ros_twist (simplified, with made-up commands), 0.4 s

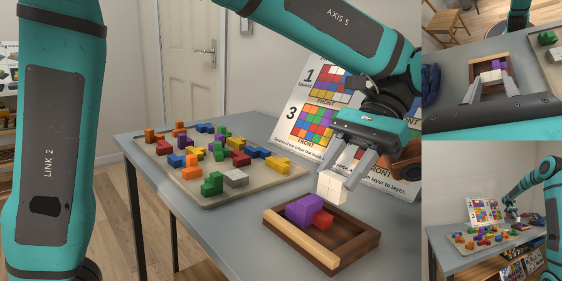R 434 -329 97, -68 18 -71, 26 97 0, 42. Camera -19 -463 321, 68 64 -35, 68 -73 0

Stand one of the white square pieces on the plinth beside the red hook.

twist: {linear: {x: 0.000, y: 0.001, z: -0.025}, angular: {x: 0.00, y: 0.00, z: 0.00}}
gripper: {position: 0.033}
